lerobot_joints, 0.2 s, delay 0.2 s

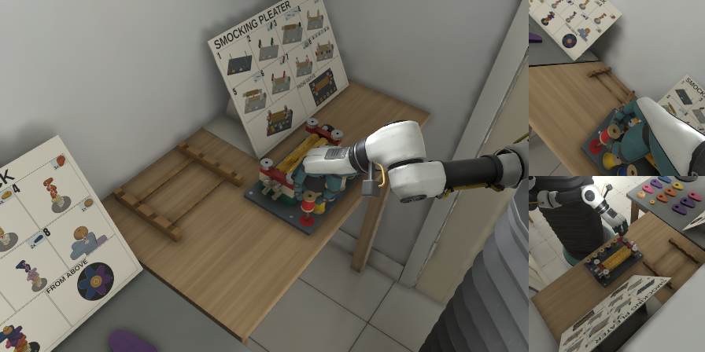R joints -21 17 118 -16 -59 45, 356 -352 93, 15 -8 -98, 85 -49 18, 18, tips 15 28 124, 24 63 126, 6 60 124, -10 43 56, -22 42 51. Torso joints 408. Base. Camera 559 261 789, -12 -69 -71, -99 14 3
{"j1.pos": -21.0, "j2.pos": 16.6, "j3.pos": 118.2, "j4.pos": -15.7, "j5.pos": -59.2, "j6.pos": 44.9, "grip.pos": 19, "thumb_x.pos": 15.0, "thumb_y.pos": 28.1, "thumb_z.pos": 123.9, "index_x.pos": 24.1, "index_y.pos": 63.2, "index_z.pos": 125.6, "middle_x.pos": 6.1, "middle_y.pos": 59.5, "middle_z.pos": 124.1, "ring_x.pos": -10.2, "ring_y.pos": 43.4, "ring_z.pos": 55.7, "little_x.pos": -21.8, "little_y.pos": 42.0, "little_z.pos": 50.8, "t1.pos": 407.7, "forward.pos": 0.0, "left.pos": 0.0, "turn_left.pos": 0.0}

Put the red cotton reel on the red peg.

{"j1.pos": -21.9, "j2.pos": 16.7, "j3.pos": 117.9, "j4.pos": -16.0, "j5.pos": -58.2, "j6.pos": 45.5, "grip.pos": 4, "thumb_x.pos": 17.3, "thumb_y.pos": 41.1, "thumb_z.pos": 120.2, "index_x.pos": 22.3, "index_y.pos": 53.2, "index_z.pos": 122.6, "middle_x.pos": 6.0, "middle_y.pos": 57.5, "middle_z.pos": 122.8, "ring_x.pos": -10.3, "ring_y.pos": 43.7, "ring_z.pos": 55.5, "little_x.pos": -21.4, "little_y.pos": 41.9, "little_z.pos": 51.2, "t1.pos": 407.7, "forward.pos": -0.2, "left.pos": 0.1, "turn_left.pos": 0.0}
